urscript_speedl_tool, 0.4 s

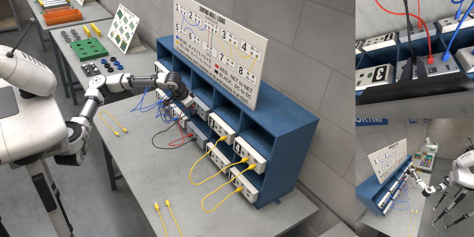R 72 897 1198, 41 89 22, -49 0 87, 12. Base. Camera 1173, 0 62 78, 100 0 0

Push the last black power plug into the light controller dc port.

speedl(in_tool([-0.025, 0.000, 0.015, -0.01, -0.02, 0.00]), a=5)
rq_move(255)
set_base([0.000, 0.000, 0.000])
